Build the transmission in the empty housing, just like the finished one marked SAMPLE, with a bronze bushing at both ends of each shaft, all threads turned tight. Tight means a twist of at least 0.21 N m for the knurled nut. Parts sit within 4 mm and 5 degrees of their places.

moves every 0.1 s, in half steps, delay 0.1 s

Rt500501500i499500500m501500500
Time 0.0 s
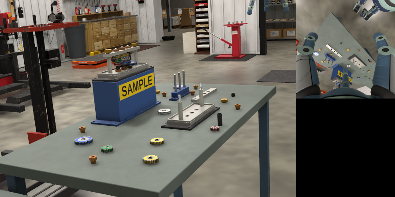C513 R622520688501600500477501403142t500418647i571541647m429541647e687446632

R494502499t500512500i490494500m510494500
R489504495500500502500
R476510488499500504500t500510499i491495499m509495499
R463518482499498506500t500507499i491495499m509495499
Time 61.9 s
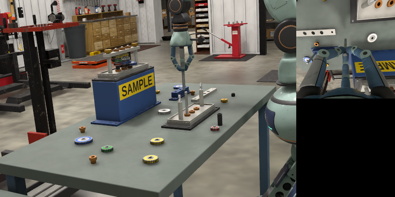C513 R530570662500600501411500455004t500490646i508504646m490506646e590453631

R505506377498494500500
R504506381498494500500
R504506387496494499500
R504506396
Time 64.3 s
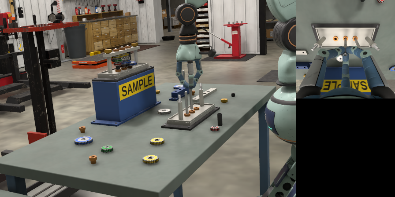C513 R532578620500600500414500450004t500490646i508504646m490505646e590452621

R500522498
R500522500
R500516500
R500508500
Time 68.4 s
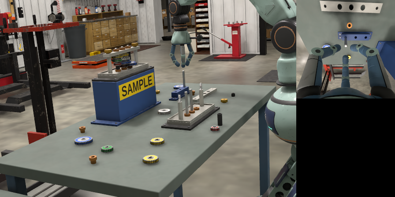C513 R534573718500600500414500450029t500477646i519511646m481511646e580467659

R502542499
R502544500i496498500m503498500
R500534500t500504500i496498500m504498500
R500520498i496498500
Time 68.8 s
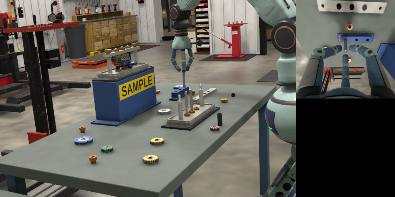C513 R534581718500600500414500450021t500481646i515509646m484509646e578470662

R500512498t500504500i496498500m504498500
R500506500t500504500i496497500m504498500
Rt500504500i496497500m504498500
Rt500504500i496497500m504498500
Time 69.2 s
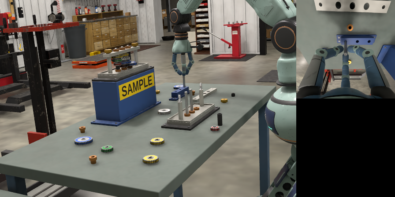C513 R534583718500600500414500450011t500486646i511506647m488507646e577470662

Rt500504500i496497500m504498500
Rt500501500i497498499m502499499
Rt500505497i491495494m508495495
Rt500510494i485492490m514492491
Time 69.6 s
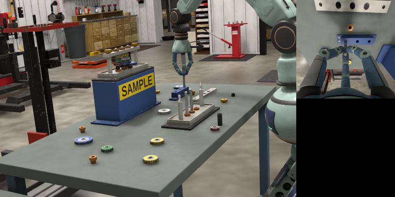C513 R534583718500600500414500450006t500488647i509505647m490506647e577470662

Rt500512493i484491489m516491490
R500492500i486492490
R500480500
R500462500
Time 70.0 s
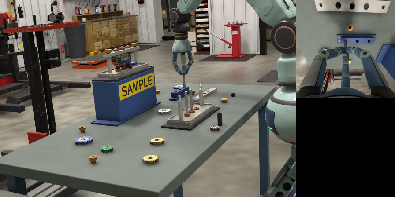C513 R534581718500600500414500450004t500489646i508504646m490505646e578470662

R499450496
R501452480
R502462459
R502474435
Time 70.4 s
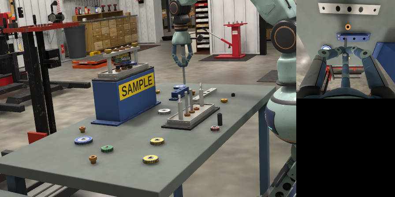C513 R535572713500600500414500450004t500489646i508504646m490505646e581464656

R502484412
R503492393
R505498384
R506502380
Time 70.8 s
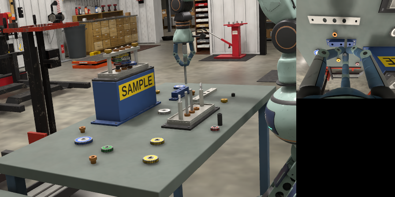C513 R535570691500600501414500450004t500489646i508504646m490505646e587457643

R505502377
R505504377
R506506380
R505506377
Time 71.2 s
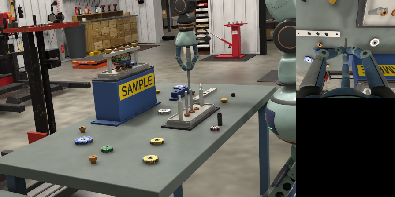C513 R536571665500600501414500450004t500489646i508504646m490505646e593452631

R504506379
R505506386i487493492m515490490
R504506396
R504506412
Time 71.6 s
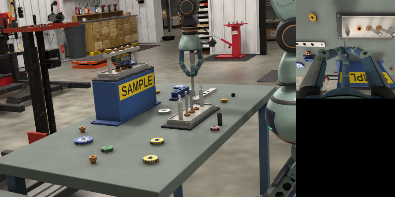C513 R537572640500600501414500450004t500489646i508504646m490505646e598450625

R501504432
R501502455
R501502473
R499500487
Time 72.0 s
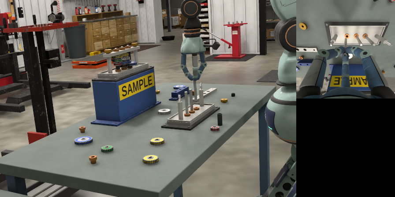C513 R538573629500600501414500450004t500489646i508504646m490505646e599449623

R499500496
hold
hold
hold
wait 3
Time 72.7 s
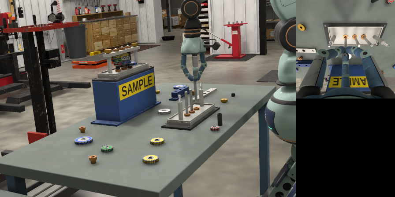C513 R537573629500600500414500450004t500489646i508504646m490505646e599449623

hold
R500506502
R499514504
R500520502
R498522501
R500520500
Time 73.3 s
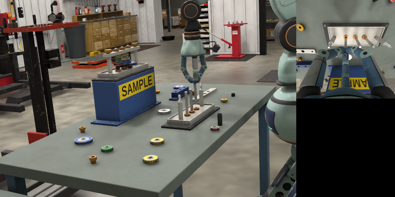C513 R537576629500600500414500450004t500489646i508504646m490505646e595450623

R500520500
R501520496
R501522494
R503520495
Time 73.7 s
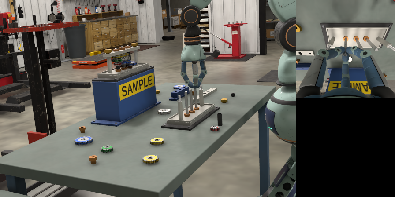C513 R537581629500600500414500450004t500489646i508504646m490505646e592452623

R500516498
R500508500
hold
hold
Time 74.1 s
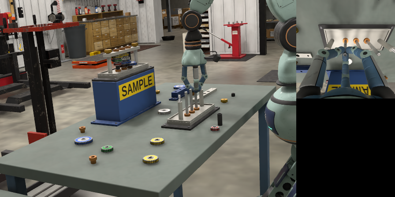C513 R538583628500600500414500450004t500489646i508504646m490505646e590452623

Rt500508496i491495495m512492493
R500498500t500503499i497498499m504497498
R500490500t500499500i501500500m499501500
R500480500t500497500i502501500m497502500
R500462500t500495499i504502499m496502499
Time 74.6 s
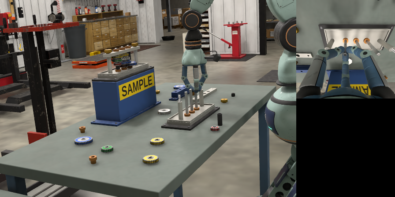C513 R538582628500600500414500450008t500488646i509505647m489506646e592452623

R501448502t500486500i513508500m489507500
R514454518t500489500i512507500m491506500
R527470538t500493501m493504501
R545488559
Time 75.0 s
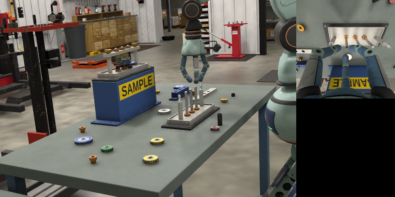C513 R540573631500600500414500450031t500475646i520511646m480512646e601449623

R557502576
R566514589
R572522599
R575528602
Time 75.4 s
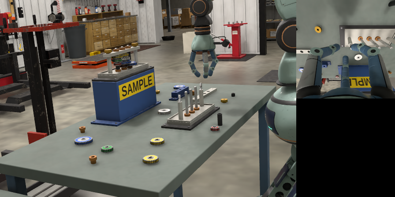C513 R552574648500600499414499450034t500475647i522512646m478512647e606448624

R576534600
R576540600
R574544599
R569548592504502499500
